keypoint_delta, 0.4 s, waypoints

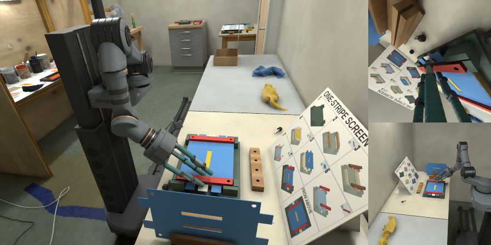R 26 512 509, 75 64 -15, -62 77 13, 38. Base. Camera 572, -4 52 85, 100 7 0

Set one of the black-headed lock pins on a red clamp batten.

R492471503502495495497502498 B500500500
